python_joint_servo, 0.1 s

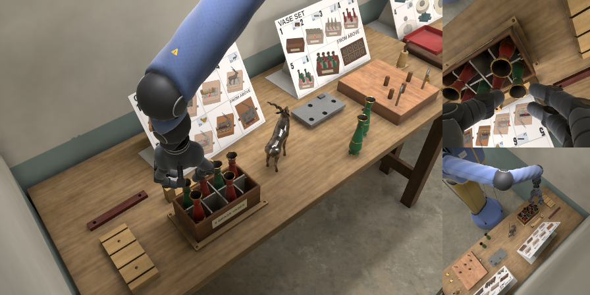R joints 99 -1 -124 90 -70 -3 141, 778 71 990, 21 -24 -95, 78 63 1, 33, tips 0 -29 176, 15 27 178, -15 27 178. Torso joints 889. Base. Camera 280 539 1748, 45 -56 -70, -81 -58 -5
arm.servo_j([1.733, -0.014, -2.168, 1.563, -1.213, -0.050, 2.462])
arm.gripper.move(0.033)
arm.move_thumb(0.000, -0.029, 0.176)
arm.move_index(0.015, 0.027, 0.178)
arm.move_middle(-0.015, 0.027, 0.178)
torso.move(0.889)
base.move(0.000, 0.000, 0.000)

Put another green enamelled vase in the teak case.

arm.servo_j([1.792, 0.019, -2.149, 1.663, -1.230, -0.036, 2.497])
arm.gripper.move(0.037)
arm.move_thumb(0.000, -0.031, 0.176)
arm.move_index(0.015, 0.029, 0.178)
arm.move_middle(-0.015, 0.029, 0.178)
